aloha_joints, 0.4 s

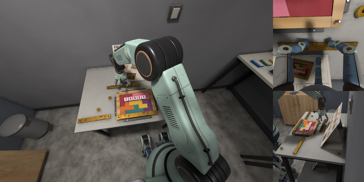R joints -25 39 81 -5 52 -30, 504 251 49, -1 0 -100, 52 85 0, 61, tips 0 -38 146, 33 19 147, -34 19 147. Torso joints 203. Base. Camera 45 201 656, 52 -7 -85, -14 -99 0
[-0.443, 0.678, 1.407, -0.093, 0.901, -0.528, 0.43, 0.000, -0.038, 0.146, 0.033, 0.019, 0.147, -0.034, 0.019, 0.147, 0.203, 0.000, 0.000, 0.000]

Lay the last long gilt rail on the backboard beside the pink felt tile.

[-0.443, 0.682, 1.420, -0.103, 0.874, -0.529, 0.43, 0.000, -0.039, 0.146, 0.033, 0.018, 0.146, -0.034, 0.020, 0.147, 0.203, 0.000, 0.000, 0.000]
